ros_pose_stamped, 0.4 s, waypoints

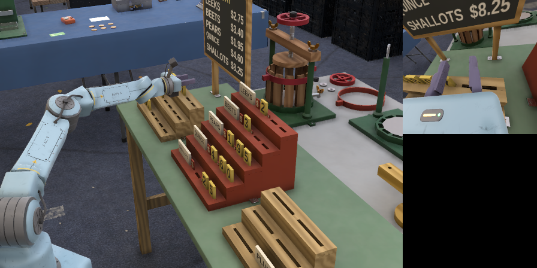R 906 -20 191, 86 -51 -6, -51 -86 0, 41. Base. Camera -555 -861 893, 77 42 -48, 47 -88 -3
pose: {position: {x: 0.9061, y: -0.0198, z: 0.1911}, orientation: {x: 0.704, y: -0.191, z: 0.660, w: 0.180}}
gripper: {position: 0.0405}
base: {forward: 0.0000, left: 0.0000, turn_left: 0.000}

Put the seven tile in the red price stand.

pose: {position: {x: 0.9367, y: 0.0245, z: 0.1697}, orientation: {x: 0.704, y: -0.191, z: 0.660, w: 0.179}}
gripper: {position: 0.0399}
base: {forward: -0.0001, left: 0.0001, turn_left: 0.001}
